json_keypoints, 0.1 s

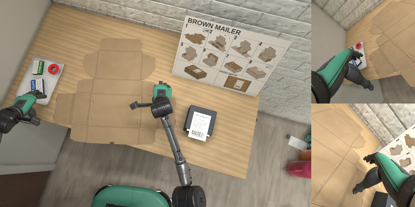R 687 -114 926, -6 -1 -100, 100 8 -6, 96, tips 15 -12 123, 21 106 124, 4 106 125, -13 107 122, -28 104 102. L 576 366 977, -6 -1 -100, -100 -6 6, 96, tips 15 12 123, 21 -106 124, 4 -106 125, -13 -107 122, -28 -104 102. Base. Camera 419 -132 1874, 25 3 -97, 11 -99 0
{"right": {"points": [694.2, -113.1, 1045.5, 629.2, -118.2, 929.3, 744.6, -109.2, 922.2], "thumb": [15.0, -12.1, 123.0], "index": [21.1, 105.7, 124.2], "middle": [4.0, 106.4, 125.3], "ring": [-12.5, 106.8, 121.6], "little": [-28.2, 104.4, 102.2]}, "left": {"points": [582.3, 367.2, 1096.8, 517.9, 362.9, 980.2, 633.5, 369.9, 973.8], "thumb": [15.0, 12.1, 123.1], "index": [21.1, -105.7, 124.2], "middle": [4.0, -106.2, 125.3], "ring": [-12.5, -106.9, 121.5], "little": [-28.1, -104.4, 102.2]}, "base": [0.0, 0.0, 0.000]}

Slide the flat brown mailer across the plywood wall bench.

{"right": {"points": [694.0, -113.0, 1045.6, 628.9, -118.1, 929.4, 744.3, -109.1, 922.3], "thumb": [14.9, -12.0, 123.1], "index": [21.1, 105.6, 124.3], "middle": [3.9, 106.3, 125.3], "ring": [-12.6, 106.7, 121.6], "little": [-28.2, 104.3, 102.2]}, "left": {"points": [621.1, 343.1, 1069.2, 556.1, 338.2, 953.0, 671.5, 346.9, 945.9], "thumb": [15.0, 12.0, 123.1]}}
